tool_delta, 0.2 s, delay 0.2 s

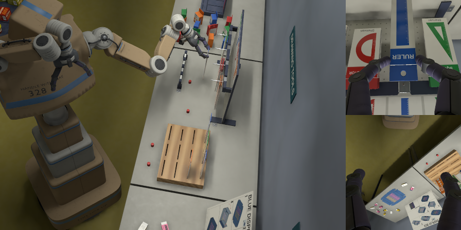R -304 1192 978, 5 100 -8, 84 0 55, 126, tips 0 -74 146, 0 74 147. L 285 1501 1465, 70 70 -11, 16 0 99, 41, tips 0 28 146, 0 -29 147. Base. Camera 1729, 6 82 57, 100 -7 0

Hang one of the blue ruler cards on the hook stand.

R500500500 L485500500500499501485t500489497i500516496 B500500500
